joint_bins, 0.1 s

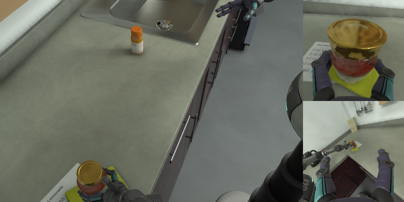R joints 148 92 49 132 -46 -30 78, 304 -157 290, 51 84 -19, 75 -55 -36, 83, tips 0 -50 96, 8 49 97, -8 49 97. L joints 44 61 121 86 -153 -13 135, 489 298 61, 91 -19 -36, -20 -98 0, 61, tips 0 37 96, 8 -36 97, -8 -36 97. Torso joints 400. Camera 246 535 718, 25 -61 -76, -92 -38 0

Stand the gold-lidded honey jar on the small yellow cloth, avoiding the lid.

128 128 128 128 128 128 128 255 128 128 128 128 128 128 128 128 128 125 127 130 127 126 129 128 143 128 128 128 128 128 128 128 128 128 128
